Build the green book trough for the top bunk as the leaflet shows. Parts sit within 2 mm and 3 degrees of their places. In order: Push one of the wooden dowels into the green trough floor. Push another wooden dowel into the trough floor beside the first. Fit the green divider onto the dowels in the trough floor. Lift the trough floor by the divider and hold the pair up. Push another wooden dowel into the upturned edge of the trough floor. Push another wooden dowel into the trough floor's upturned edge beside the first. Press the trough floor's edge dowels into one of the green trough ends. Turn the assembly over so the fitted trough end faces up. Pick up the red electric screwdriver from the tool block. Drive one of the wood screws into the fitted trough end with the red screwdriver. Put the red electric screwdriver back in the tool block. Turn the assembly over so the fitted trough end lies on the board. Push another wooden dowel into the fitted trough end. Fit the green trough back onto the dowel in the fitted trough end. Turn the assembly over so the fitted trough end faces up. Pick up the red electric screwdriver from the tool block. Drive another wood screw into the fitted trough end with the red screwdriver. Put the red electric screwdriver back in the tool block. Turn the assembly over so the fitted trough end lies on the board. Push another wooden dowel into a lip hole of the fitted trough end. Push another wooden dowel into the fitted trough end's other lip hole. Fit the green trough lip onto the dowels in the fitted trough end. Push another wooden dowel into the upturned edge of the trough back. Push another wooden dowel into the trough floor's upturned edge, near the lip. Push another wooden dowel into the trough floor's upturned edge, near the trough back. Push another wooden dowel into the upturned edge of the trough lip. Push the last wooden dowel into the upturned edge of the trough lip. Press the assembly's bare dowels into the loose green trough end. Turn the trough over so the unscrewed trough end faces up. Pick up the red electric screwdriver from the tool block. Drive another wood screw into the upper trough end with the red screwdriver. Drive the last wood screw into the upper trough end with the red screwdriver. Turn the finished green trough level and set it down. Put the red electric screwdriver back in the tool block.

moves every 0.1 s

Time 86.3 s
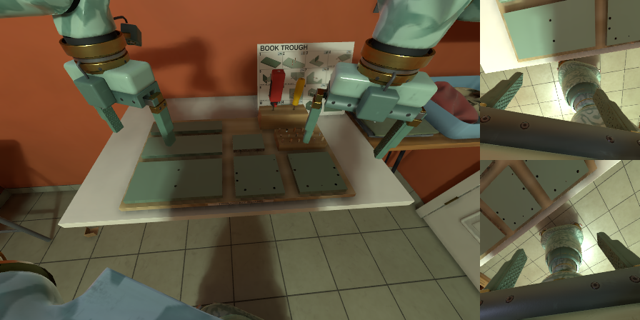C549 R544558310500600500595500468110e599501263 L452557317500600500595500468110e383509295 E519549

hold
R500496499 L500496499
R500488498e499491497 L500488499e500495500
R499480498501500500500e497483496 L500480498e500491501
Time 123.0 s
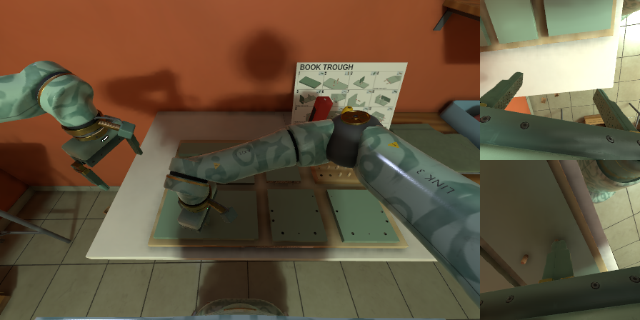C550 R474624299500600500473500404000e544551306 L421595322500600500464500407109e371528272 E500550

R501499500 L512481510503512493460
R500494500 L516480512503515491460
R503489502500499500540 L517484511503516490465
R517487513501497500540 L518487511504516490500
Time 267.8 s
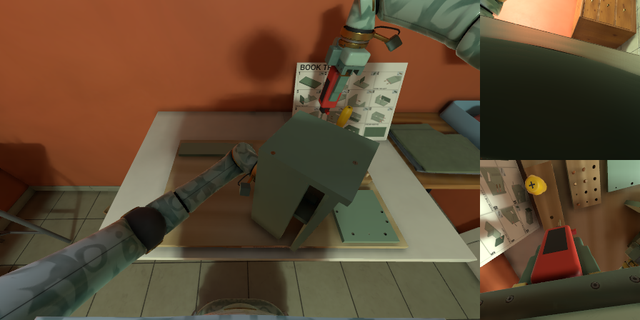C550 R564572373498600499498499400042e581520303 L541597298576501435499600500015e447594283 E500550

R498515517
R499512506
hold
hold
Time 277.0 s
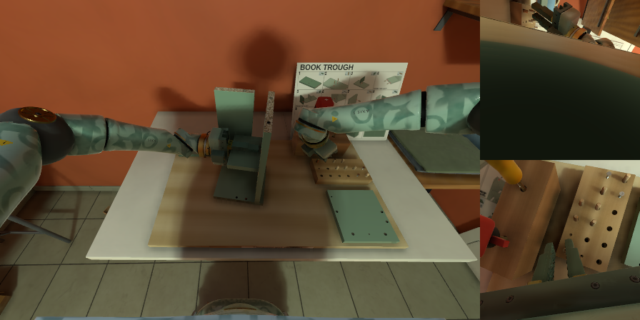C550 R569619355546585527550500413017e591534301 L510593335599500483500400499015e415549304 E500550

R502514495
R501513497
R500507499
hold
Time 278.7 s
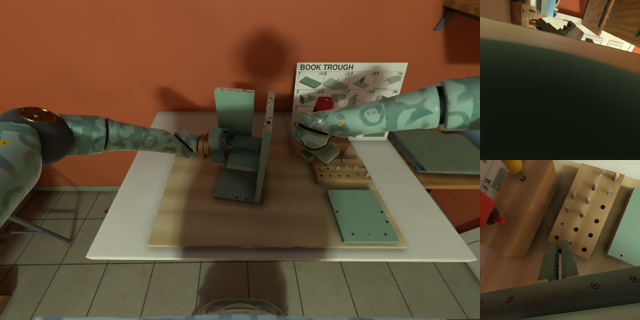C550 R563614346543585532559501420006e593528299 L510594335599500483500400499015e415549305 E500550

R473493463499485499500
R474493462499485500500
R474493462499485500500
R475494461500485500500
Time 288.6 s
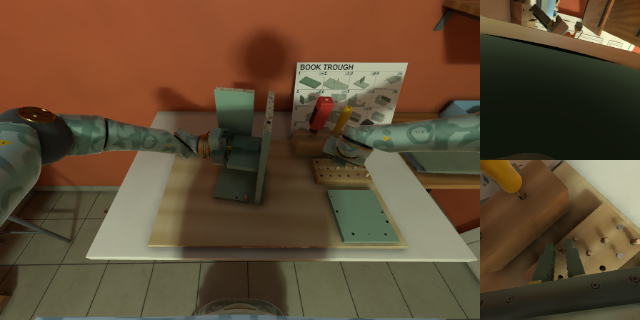C550 R583623355526585546587500450017e610533288 L510593335599500483500400499015e415549305 E500550

hold
hold
R500499500499500500483
hold
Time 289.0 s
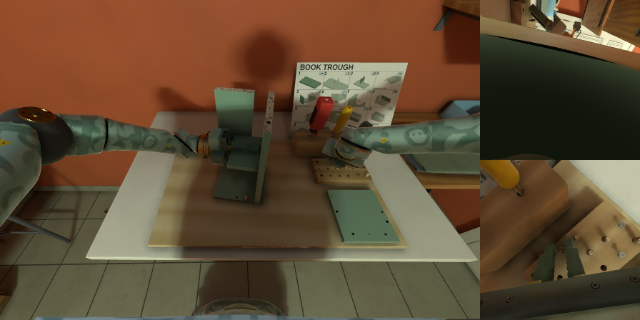C550 R583624355526585546587500450017e610533289 L510593335599500483500400499015e415549305 E500550

hold
hold
R500498500
R500488500
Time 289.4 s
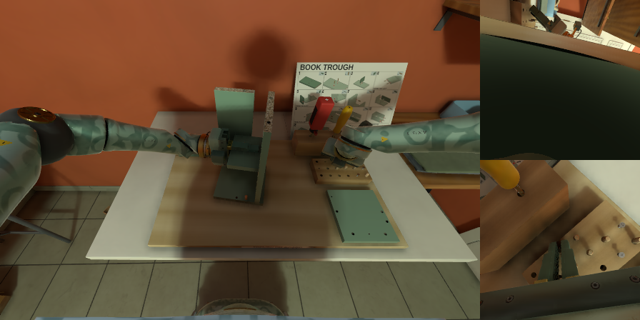C550 R583624355526585545587500450006e610533289 L510593335599500483500400499015e415549305 E500550

R498477498
R485473491
R470475484
R460481477500500499500
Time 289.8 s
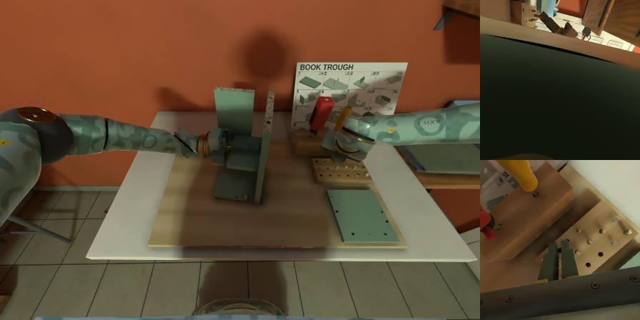C550 R577614351526585546587500450006e610527288 L510593335599500483500400499015e415549305 E500550

R457487472
R456492469
R457495467
R458498464
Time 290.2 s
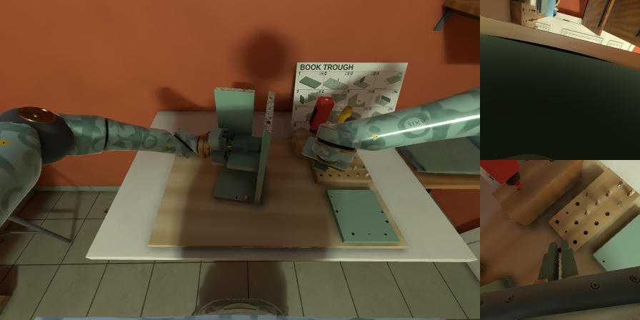C550 R558609339527585546587500450006e601523294 L510593335599500483500400499015e415549305 E500550

R460500463
R462502461
R464504460
R465504459
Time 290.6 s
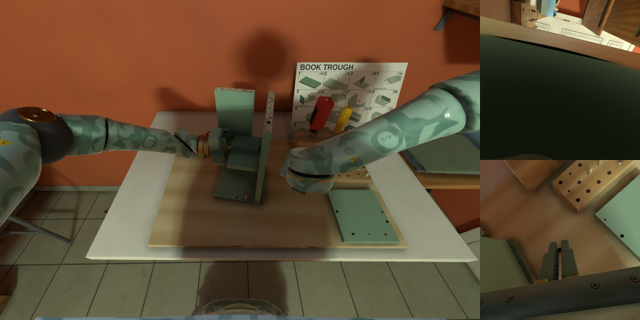C550 R542610322527585546587500450006e587523301 L510593335599500483500400499015e415549305 E500550

R464504459
R461503463500499500500
R457503470500497500500e449513510
R452503484499491500500
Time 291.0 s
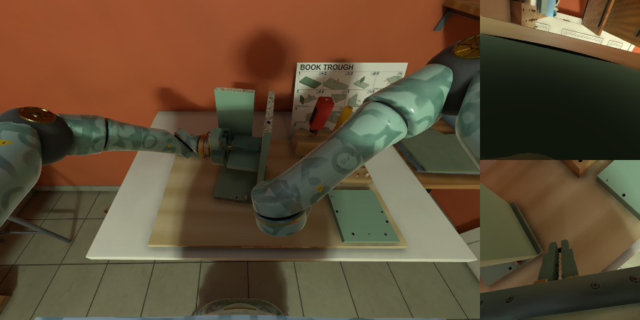C550 R527611308526584547587500451006e567527307 L510593335599500483500400499015e416549305 E500550

R449505498499485500500
R449507513500482500500
R452510523500482501500
R460513532500484501500
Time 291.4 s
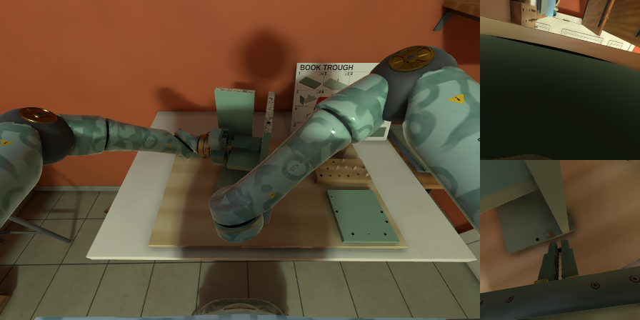C550 R503615311515585551596499473006e552530308 L510594335599500483500400499015e416549305 E500550

R471515535500488501500e496516501
R486515527500493501500
R497513516
R501508507
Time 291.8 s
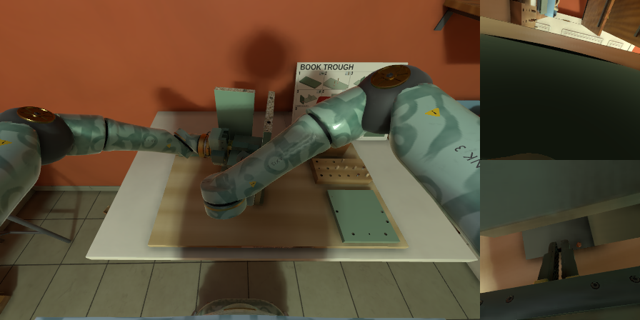C550 R496620321508585552599500484006e551535308 L510593335599500483500400499015e415549305 E500550

hold
hold
hold
R501502500
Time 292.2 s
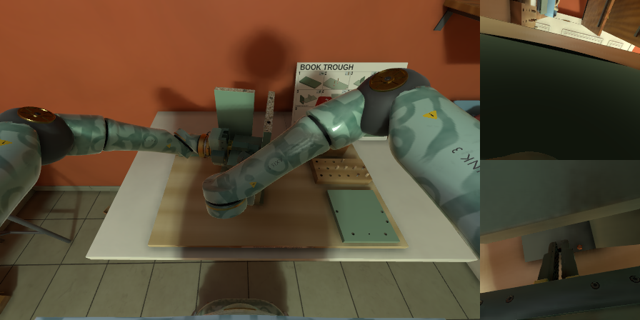C550 R496621322508585552599500484006e551536308 L510593335599500483500400499015e415549305 E500550

R501505500
R500506500
R500505500
R500505500
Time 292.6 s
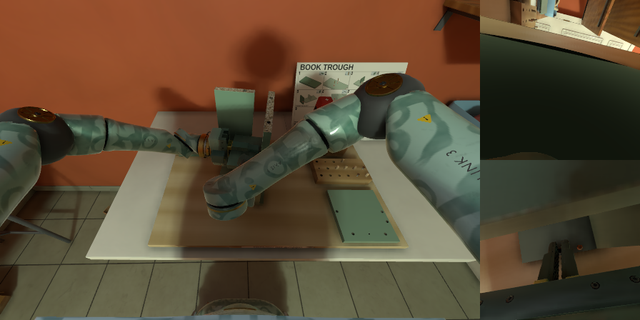C550 R496624322508585552599500484006e550537308 L510593335599500483500400499015e415549305 E500550

R500505500
hold
hold
hold
hold
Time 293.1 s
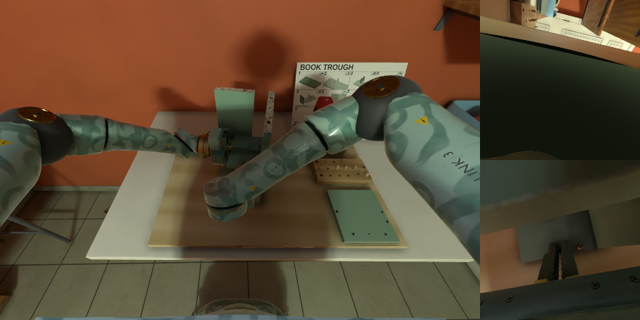C550 R496625322508585552599500484006e550538308 L510593335599500483500400499015e415549305 E500550

R501501500500500500510
R501501500500500500508
hold
hold
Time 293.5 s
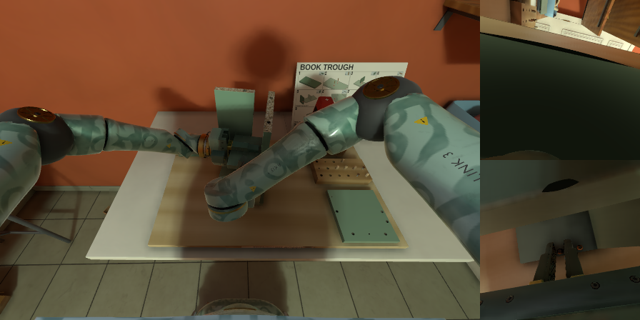C550 R496625322508585552599500484014e550538308 L510593335599500483500400499015e415549305 E500550

R500498500
R500490499
R500484499
R500488500
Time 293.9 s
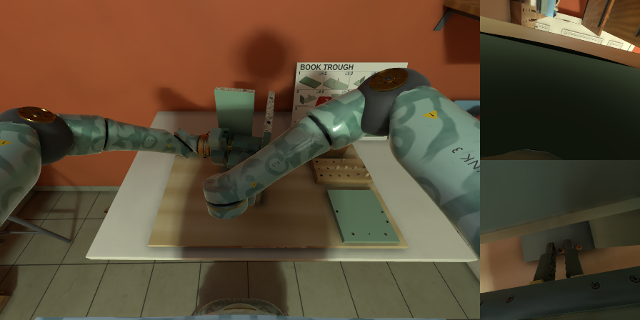C550 R496621322508585552599500485014e551536308 L510593335599500483500400499015e415549305 E500550

hold
R500499500
R500499500500500500486
hold
hold
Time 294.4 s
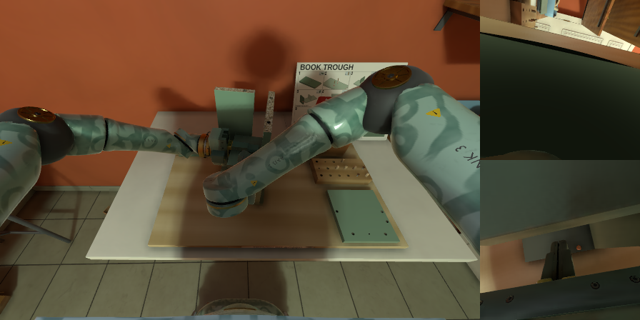C550 R496621322508585552599500484000e551535308 L510593335599500483500400499015e415549305 E500550

hold
hold
R498501500
R497502500
R497506500
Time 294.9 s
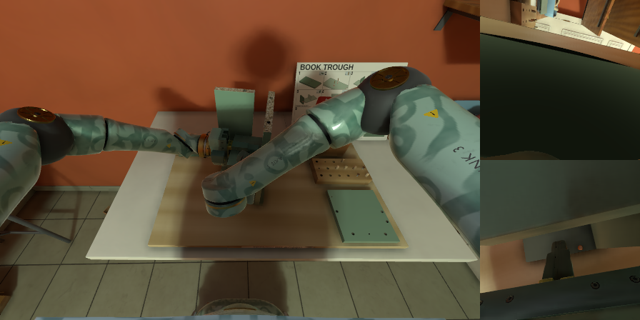C550 R495621322508585552599500484000e550535308 L510593335599500483500400499015e415549305 E500550

R499510500
R500511500
R500513499
R501512499
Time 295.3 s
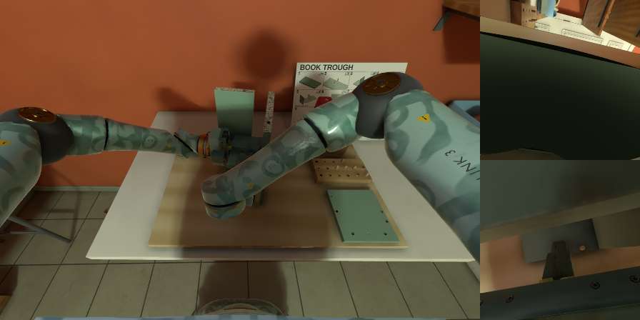C550 R495623323508584553599500484000e549537308 L510594336599500483500400499015e415549305 E500550

hold
hold
hold
R501498500
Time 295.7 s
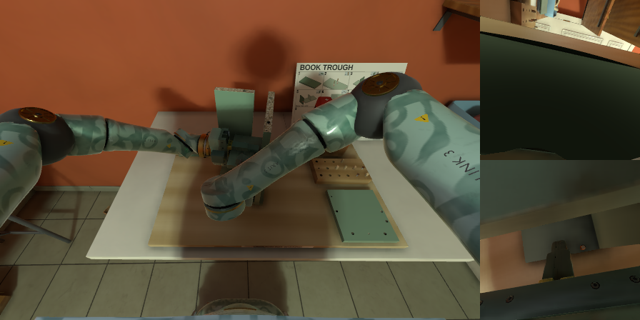C550 R495623323508584553599500484000e549537308 L510593336599500483500400499015e415549305 E500550

R501485498
R499469488500500500500e502480499
R497461477500500501535
R494455482498500506500 L500499500
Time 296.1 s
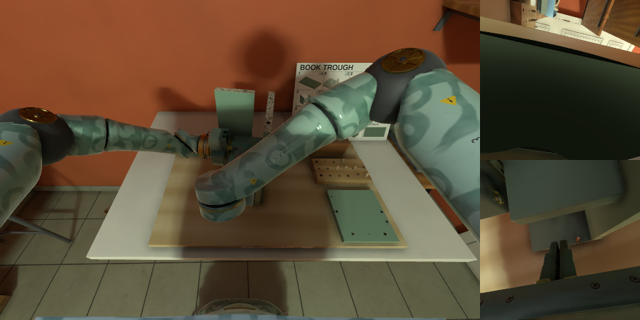C550 R494610317507585552599502485018e550530308 L510594335599500483500400499015e416549305 E500550

R492450491497501512500 L499500500500500500519
R492447497496502516500
R492446499496502518500e538487497 L500499499
R492446501496502519500e538494496
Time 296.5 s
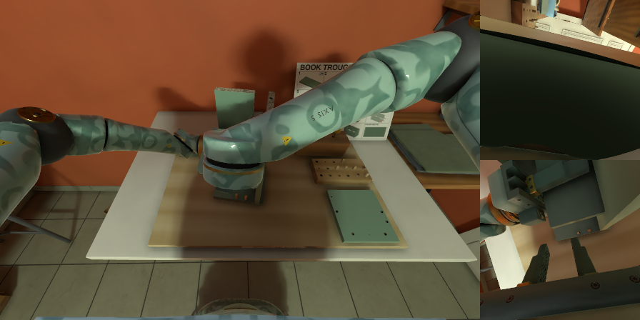C550 R490588315487587548595524482035e563521306 L510594335599500483500400500034e415549305 E500550

R494447503496502519500e537494494
R496447506496502519500e536497493
R498447508496502519500 L497500500
R500448512496502519500 L478500504
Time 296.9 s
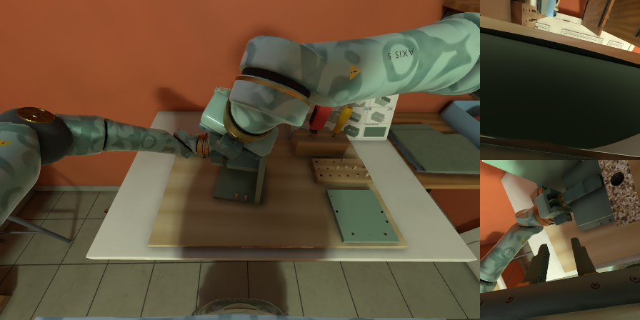C550 R489565318465583543585548476035e578519304 L509594335599500483500400499034e415549304 E500550

R501447516496502520500 L458499507e476501492
R501448519496501520500 L449499508e471504488
R501451522496501519500 L451500508501501500491e477501490
R496459527496502519500 L468498505505504505500e489492497
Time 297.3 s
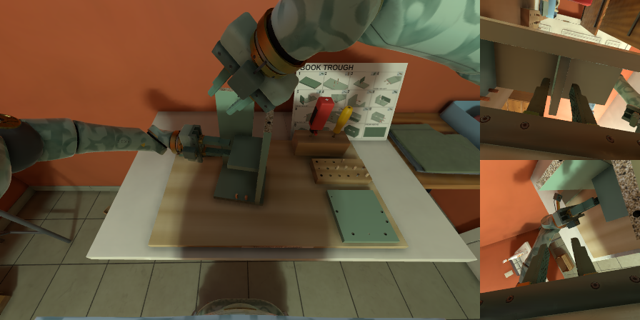C550 R490544327444573540567568471035e589522300 L489594339598501483501400498024e405549300 E500550

R490470529496502518500 L486497502509507509500e498486501
R485488524498501513500 L495497500510509512500e502485503
R484503515 L495500500511509513500e505486505
R490506507500500502500 L493502501511509513500e505488504
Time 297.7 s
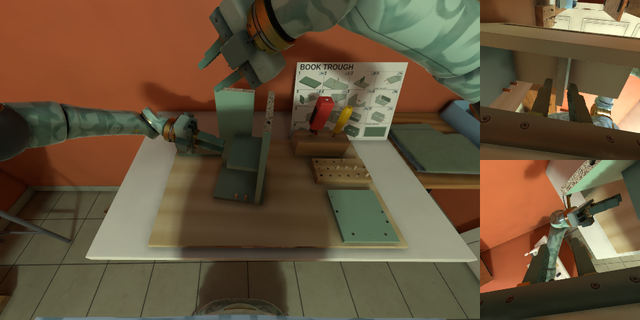C550 R484541336434565538556576468035e587528302 L485593339594522472517403481025e404543301 E500550

R496503501 L493502502511509512500e506488503
L493503502511509513500
L492504503512509513500e508488505
L490505505512509513500e506492503
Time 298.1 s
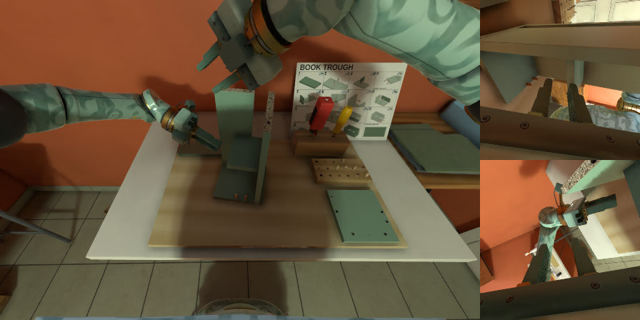C550 R483541336434565538556576468035e586528302 L482595341585541466529411465025e407537303 E500550

L488507506511509513500e509491504
L488508507511509513500e511489504
R501499500 L487508509511509512500e510493503
L486509510511509512500e510495503
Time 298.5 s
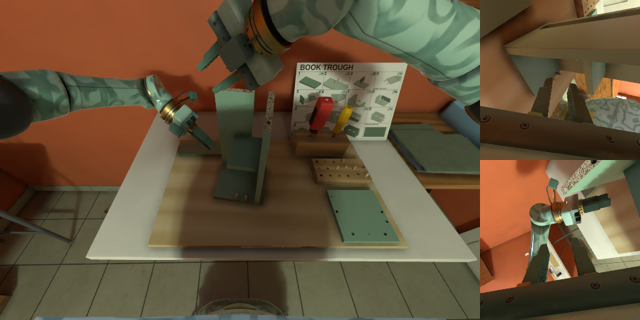C550 R483541337434565538556576468035e587529302 L476598345569563464539426445025e411534304 E500550

L485511511511509513500e510497503
L484512513512509513500e511497504
L483512515511509513500e512499503
L482513517511509513500
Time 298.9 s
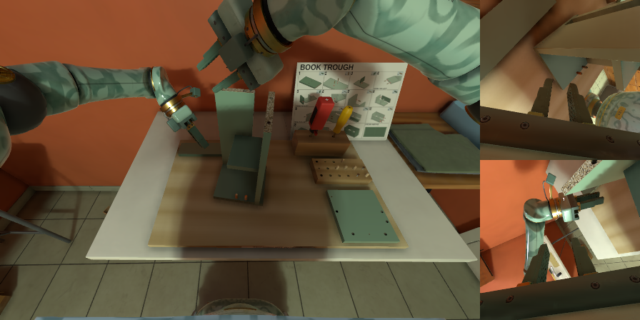C550 R483541336434565538556576468035e587528302 L469604351550580468542445428025e415533305 E500550

L481515518511508513500
L481516520512508512500e513505504
L481516522512509512500e514509503
L482516522512509513500e514511503
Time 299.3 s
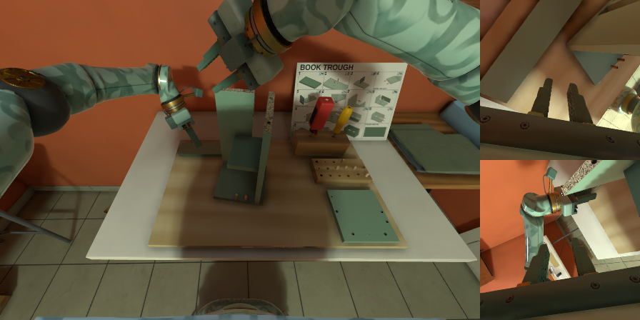C550 R483541337434565538556576468035e587528302 L460610360531592477540465415025e422535307 E500550

L483516522512509513500
L484516521512509513500
L485516520512509513500
L487516518512509512500
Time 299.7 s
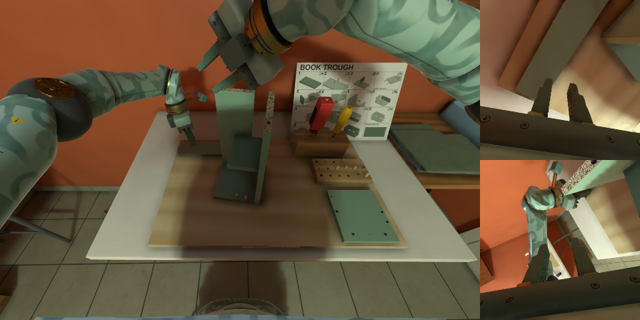C550 R483541337434565538556576468035e587528302 L453617369511599491532488406025e428539308 E500550

L489515516511508511500
L493514511508506508500
L496513505504503505500
L499508501502501502500
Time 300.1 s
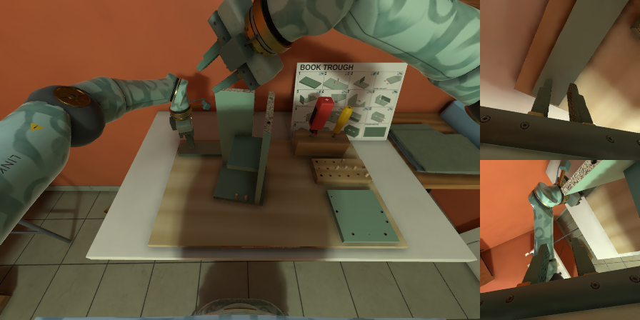C550 R483541336434565538556576468035e587528302 L451623373500600499525499403025e431542308 E500550

L500502500
hold
hold
L498509501
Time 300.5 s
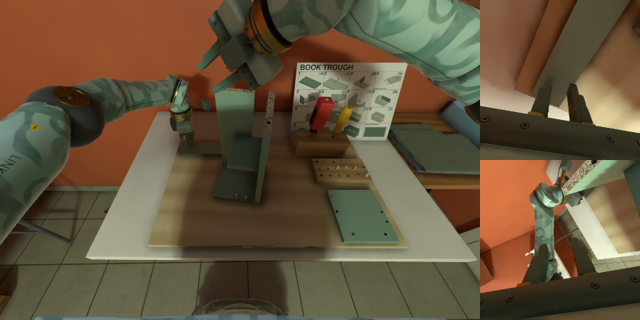C550 R483541337434565538556576468035e587528302 L451623373500600500525500403025e431542308 E500550

L497519502500499501500
L498520502
L498515501
L488508497
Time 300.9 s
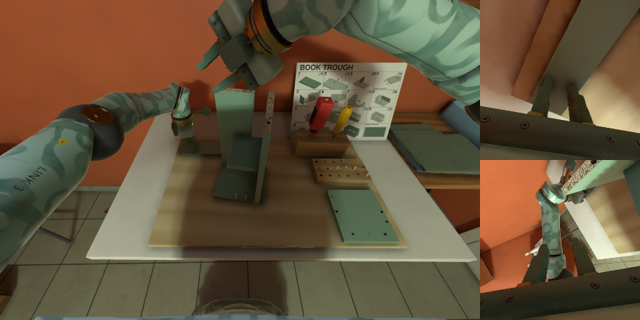C550 R483541337434564538556576468035e586529303 L449630374500600500526500403024e436550308 E500550

L478508493
L477508493
L483506494
L491498496
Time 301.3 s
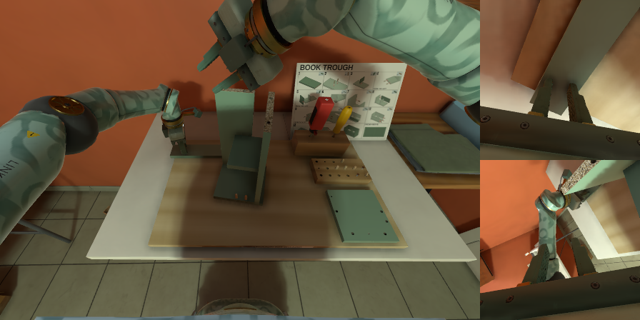C550 R483541337434565538556576468035e587529303 L442630372500600500526500404025e427546308 E500550

L498489498500501500540e487492499
L516480500501506500540e497489500
L533479499501512500531
L545490498501516500500
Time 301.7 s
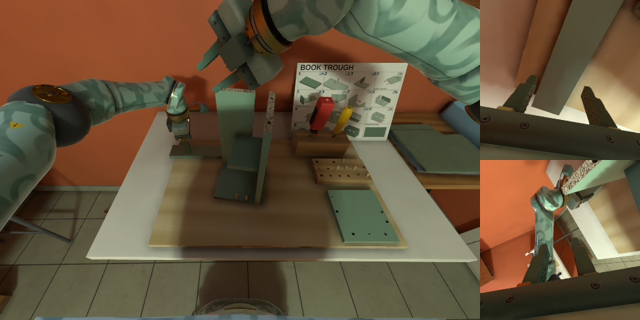C550 R483541337434565538556576468035e587528303 L451623371500600501515501401070e426541308 E500550

L545502498500516500500
L535509499499512500500
L524509500500507500500
L512505500
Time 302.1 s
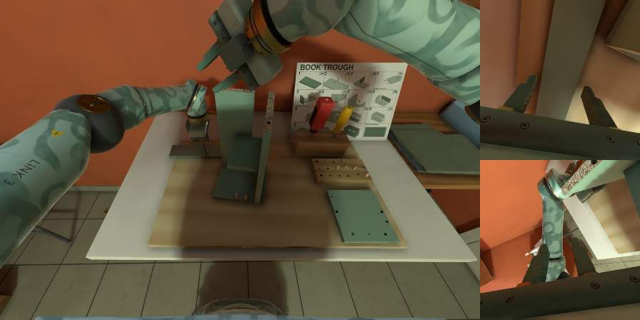C550 R483541337434565538556576468035e587528302 L464626371500600500499500400070e438545308 E500550

hold
hold
hold
L500500499
L500501499
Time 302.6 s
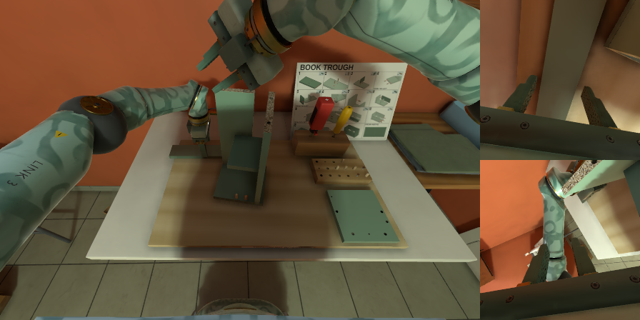C550 R483541337434565538556576468035e587528302 L464626371500600500499500400070e439546308 E500550

L500506500
L500512501
L501514501
L501513500
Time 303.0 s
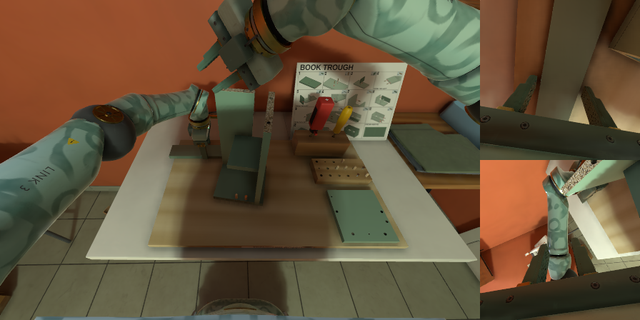C550 R483541337434565538556576468035e587528302 L464631372500600500499500400070e442550307 E500550

L500507499
hold
hold
L500500500
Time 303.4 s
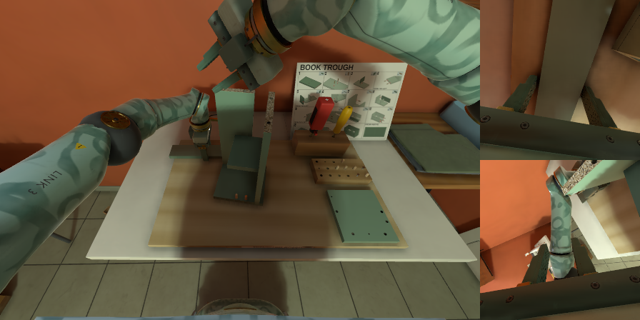C550 R483541337434565538556576468035e587528302 L464633371500600500499500400070e443552307 E500550

L500500500500500500460
L500500499500500500460
L500499499500500500460
L500499499500500500490
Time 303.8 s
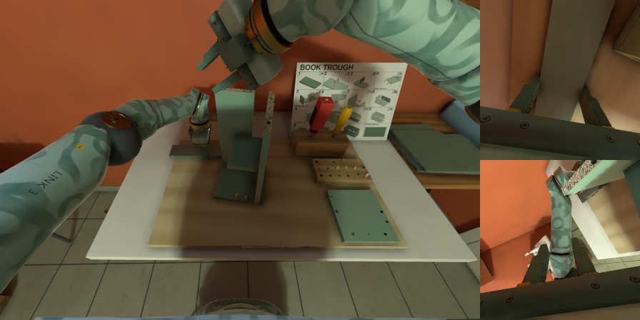C550 R483541337434565538556576468035e587529302 L464633371500600500499500400059e443552307 E500550

L500494500500500500490
L500485500500500500490
L495472503499502497500
L487461508498506492500
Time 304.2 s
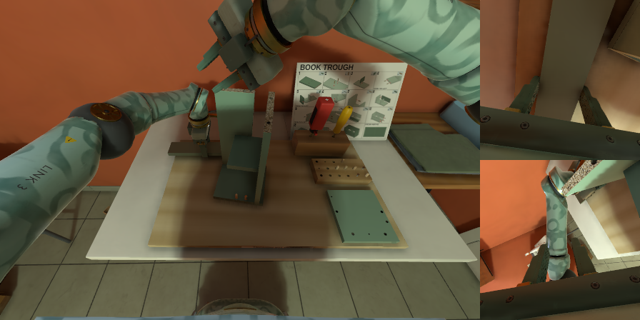C550 R483541337434565538556576468035e587528302 L464627372501600500498500400060e440548308 E500550

L479455510497509488500
L473455508497510487500
L470457504497510486500
L469456498496510486500
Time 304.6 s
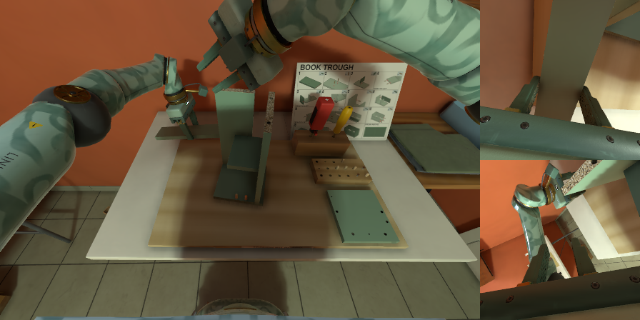C550 R483541337434565538556576468035e587529302 L455611375517598494486497401060e433542308 E500550

L472455492496511486500e495493500
L477454487496511486500e490489500
L485455483496511486500
L496457479496511486500
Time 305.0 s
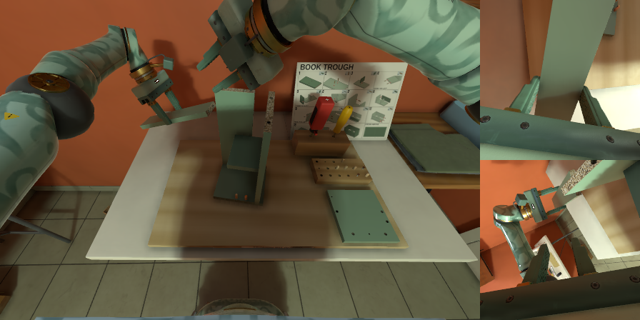C550 R483541336434565538556576468035e587528302 L444589371538591483468496405060e428536308 E500550

L506459474496510486500
L517462467496511486500
L523468465496510487500
L521478470496508490500
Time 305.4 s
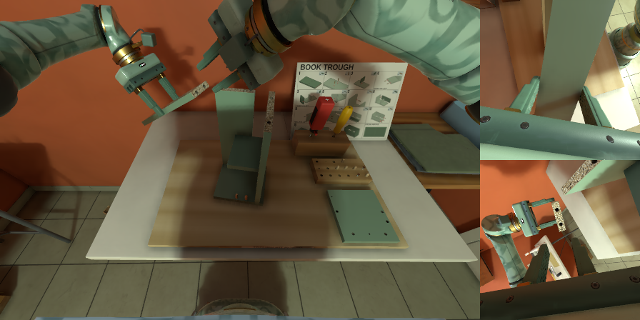C550 R483541336434565538556576468035e587528302 L449574359552581472454499411060e411525303 E500550

L515488479497505493500
L507495490
hold
hold
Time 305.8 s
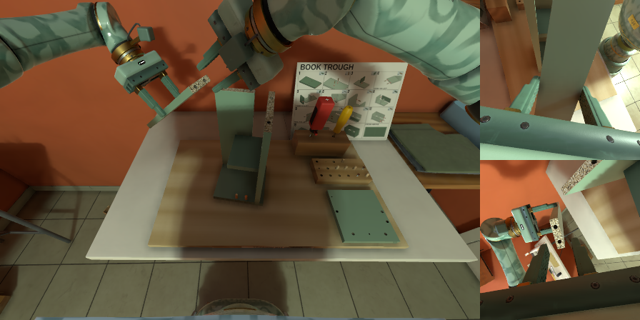C550 R483541336434565538556576468035e587528302 L453571354556576468450500414060e407524301 E500550

L501500499
R495503501
R484512508501501500500
R474521514
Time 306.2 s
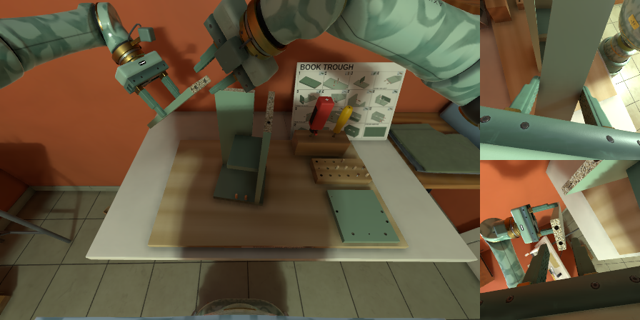C550 R482542337434565538556576468035e584529304 L453571354556577468450500414060e407524301 E500550

R471525516
R473525515
R475523514
R478521513
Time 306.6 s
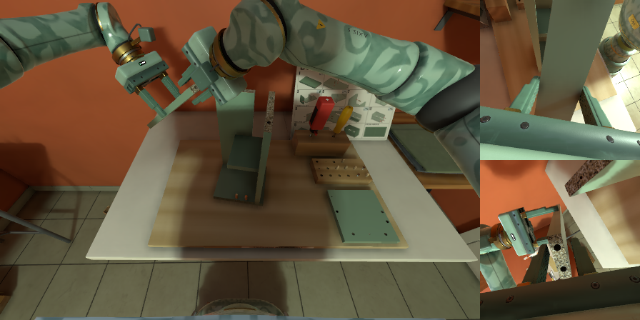C550 R469554345434565539556576468035e573535307 L453571354556577468450500414060e407524301 E500550

R483516510
R489510506
R496504502
R499501499
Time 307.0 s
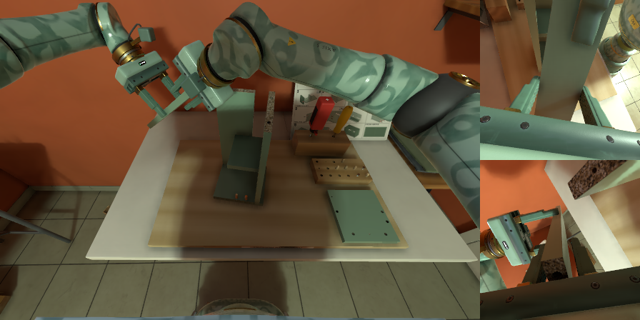C550 R464559348434565539556576468035e568537308 L453571354556577468450500414060e407524301 E500550

hold
hold
R500499499500500500465
hold
